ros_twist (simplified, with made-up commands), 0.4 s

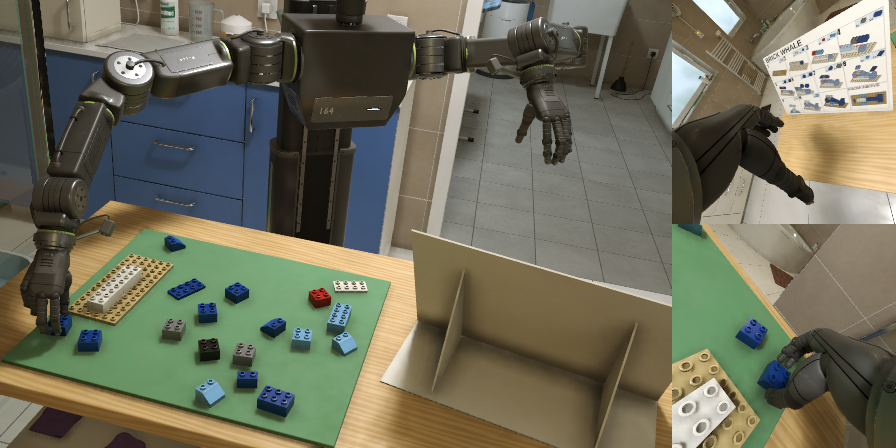R 503 -657 31, 0 0 -100, 94 -35 0, 38, tips 13 14 104, 20 64 105, 5 64 105, -9 34 55, -18 33 50. L 542 190 303, 0 0 -100, -100 0 0, 81, tips 13 10 103, 18 -89 104, 3 -90 105, -11 -90 102, -24 -88 86. Base. Camera 1501 -614 742, -81 35 -47, 35 93 9

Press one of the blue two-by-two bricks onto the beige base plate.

right_twist: {linear: {x: -0.001, y: 0.000, z: -0.001}, angular: {x: 0.00, y: 0.00, z: 0.00}}
right_gripper: {position: 0.025}
right_thumb: {thumb_x: 0.000, thumb_y: 0.009, thumb_z: 0.000}
right_index: {index_x: 0.000, index_y: -0.015, index_z: 0.000}
right_middle: {middle_x: 0.001, middle_y: -0.014, middle_z: 0.000}
right_ring: {ring_x: 0.000, ring_y: 0.000, ring_z: 0.000}
right_little: {little_x: 0.000, little_y: 0.000, little_z: 0.000}
left_twist: {linear: {x: 0.000, y: 0.000, z: 0.000}, angular: {x: 0.00, y: 0.00, z: 0.00}}
left_gripper: {position: 0.081}
left_thumb: {thumb_x: 0.000, thumb_y: 0.000, thumb_z: 0.000}
left_index: {index_x: 0.000, index_y: 0.000, index_z: 0.000}
left_middle: {middle_x: 0.000, middle_y: 0.000, middle_z: 0.000}
left_ring: {ring_x: 0.000, ring_y: 0.000, ring_z: 0.000}
left_little: {little_x: 0.000, little_y: 0.000, little_z: 0.000}
cmd_vel: {linear: {x: 0.000, y: 0.000}, angular: {z: 0.000}}
